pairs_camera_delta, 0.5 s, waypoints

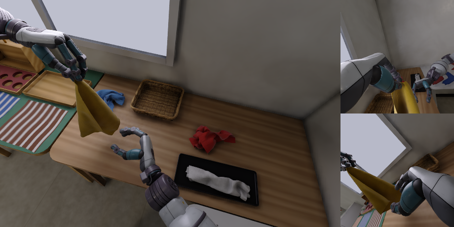R -192 101 640, -93 -20 32, 36 -75 56, 45, tips 21 25 153, 30 91 155, 6 91 154. L -291 -119 515, 43 76 50, -90 34 26, 0, tips 22 -48 154, 31 -66 156, 6 -63 155. Base. Camera 777, 7 -58 -81

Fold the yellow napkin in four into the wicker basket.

R: position x=-24 y=-13 z=+2 grip=+1 thumb thumb_x=+0 thumb_y=+0 thumb_z=+0 index index_x=+0 index_y=+0 index_z=+0 middle middle_x=+0 middle_y=+0 middle_z=+0 | L: thumb thumb_x=+2 thumb_y=-18 thumb_z=-6 index index_x=-1 index_y=+13 index_z=-5 middle middle_x=+0 middle_y=+5 middle_z=-3
